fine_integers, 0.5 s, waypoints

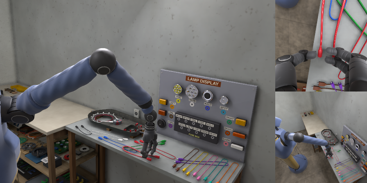R 46 -952 32, 0 0 -100, 77 -64 0, 23, tips 0 -23 158, 15 22 160, -15 22 160. Base. Camera -1272 -596 832, 94 -19 -28, -19 -98 4
4616,-95188,3211,28466,13270,59,2290,0,-2344,15833,1517,2208,16011,-1517,2184,15971,0,0,0

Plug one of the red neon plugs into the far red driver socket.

4352,-94992,813,28131,12811,415,2277,0,-2340,15830,1517,2182,16035,-1517,2226,16025,-5,3,-3
